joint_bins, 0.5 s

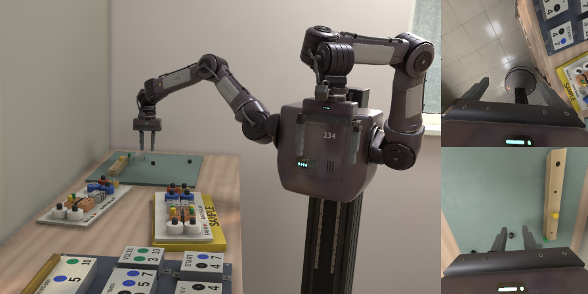R joints 19 132 -98 67 -28 62 31, -25 -785 101, 0 0 -100, 48 -88 0, 32. L joints 156 5 -143 76 -84 72 130, 493 137 318, 0 0 -100, 0 -100 0, 110. Torso joints 613. Base. Camera 1520 465 560, -84 -49 -22, -51 86 5

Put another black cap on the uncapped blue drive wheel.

154 111 90 101 138 133 116 74 128 128 128 128 128 128 128 255 128 128 128 128
